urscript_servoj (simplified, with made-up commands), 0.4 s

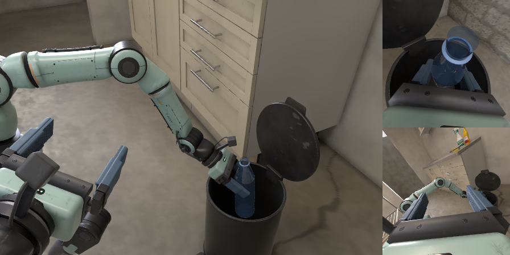R joints 10 14 7 88 62 92 79, 374 -79 858, -10 99 -7, 96 8 -28, 94. L joints 26 60 -2 75 138 32 10, 555 375 367, 83 -3 -56, -3 -100 0, 63. Torso joints 17. Camera 615 -356 1155, -24 74 -62, 95 31 0
right: servoj([0.1790, 0.2480, 0.1195, 1.5333, 1.0778, 1.6141, 1.3854])
right: rq_move(0)
left: servoj([0.4481, 1.0414, -0.0307, 1.3036, 2.4104, 0.5499, 0.1770])
left: rq_move(83)
set_torso([0.017])

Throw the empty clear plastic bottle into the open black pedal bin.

left: servoj([0.4487, 1.0566, -0.0325, 1.2900, 2.4138, 0.5523, 0.1747])
left: rq_move(89)
